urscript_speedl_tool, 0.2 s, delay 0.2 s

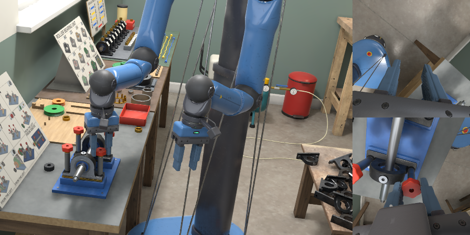R -168 702 1263, 0 100 0, 92 0 38, 35. L 85 653 1132, -8 99 -11, -90 -12 -42, 40. Base. Camera 832, 4 41 91, 100 -9 0

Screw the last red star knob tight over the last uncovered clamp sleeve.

speedl(in_tool([-0.004, 0.002, 0.001, 0.00, 0.00, -0.63]), a=5) # right
rq_move(119) # right
speedl(in_tool([0.000, 0.000, 0.000, 0.00, 0.00, 0.00]), a=5) # left
rq_move(145) # left
set_base([0.000, 0.000, 0.00])
